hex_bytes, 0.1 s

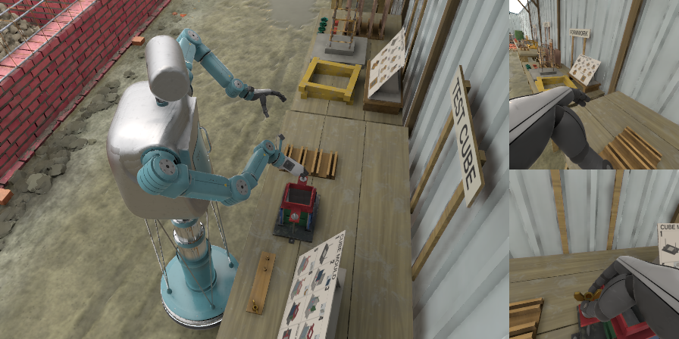R 183 1242 1130, 46 79 41, 67 0 -74, 9, tips 16 29 124, 16 60 125, 7 45 63. L 78 1146 1449, 63 64 -44, -57 0 -82, 96, tips 15 26 115, 21 -119 116, 4 -120 117. Base. Camera 1421, -2 73 68, 100 2 0

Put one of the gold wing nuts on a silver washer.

7E780680C82280D7AEFFF800800800800800800800800800800800800800800800000800800800800800800800800800800800800
